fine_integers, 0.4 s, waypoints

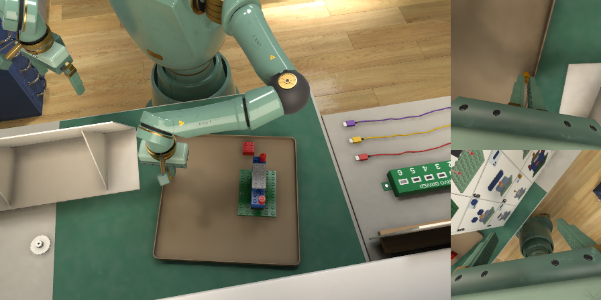R 475 -5 218, 0 0 -100, 0 -100 0, 110. L 486 290 35, 1 -1 -100, 43 -90 2, 8. Base. Camera 790 671 978, -40 -27 -88, -52 86 -2
47491,-505,21757,-31404,3,35,11000,48645,28964,3540,30489,6909,163,821,0,0,0

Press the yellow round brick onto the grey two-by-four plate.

47521,-462,21696,-31412,1,3,11000,48585,29016,4471,30489,6912,160,0,27,11,-6
